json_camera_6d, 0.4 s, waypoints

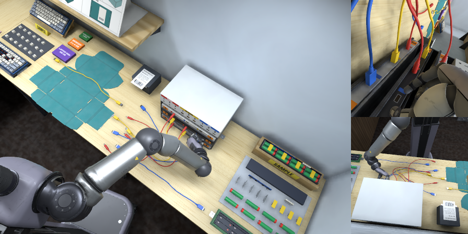R 109 99 1126, 47 -38 80, -82 -51 24, 16, tips 13 19 104, 12 59 106, 5 36 62, -8 34 56. Base. Camera 1130, 5 -45 -89
{"arm": {"position": [0.109, 0.099, 1.126], "rotation": [-0.317, 0.771, 0.552, -0.823, -0.513, 0.244], "gripper": 0.016, "thumb": [0.013, 0.019, 0.104], "index": [0.012, 0.059, 0.106], "middle": [0.005, 0.036, 0.062], "ring": [-0.008, 0.034, 0.056]}, "base": [0.000, 0.000, 0.000]}

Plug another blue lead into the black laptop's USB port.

{"arm": {"position": [0.121, 0.151, 1.139], "rotation": [-0.649, 0.696, 0.307, -0.611, -0.717, 0.336], "gripper": 0.017, "thumb": [0.013, 0.019, 0.104], "index": [0.012, 0.060, 0.106], "middle": [0.006, 0.036, 0.062], "ring": [-0.008, 0.034, 0.056]}, "base": [0.000, 0.000, 0.000]}
